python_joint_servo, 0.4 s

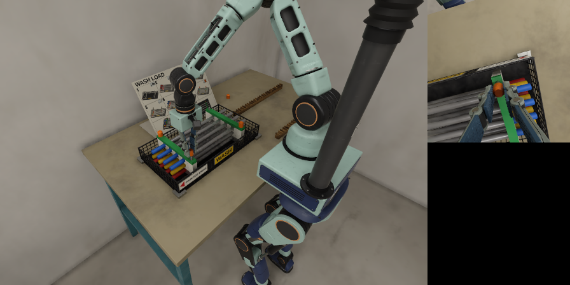R joints 8 34 54 121 -39 45 70, 354 241 153, -1 0 -100, -1 100 0, 20. Torso joints 398. Base. Camera -179 629 752, 55 -52 -65, -70 -71 -1
arm.servo_j([0.144, 0.588, 0.943, 2.109, -0.677, 0.789, 1.216])
arm.gripper.move(0.020)
torso.move(0.398)
base.move(0.000, 0.000, 0.000)

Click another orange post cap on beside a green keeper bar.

arm.servo_j([0.115, 0.611, 0.901, 2.124, -0.715, 0.749, 1.243])
arm.gripper.move(0.000)
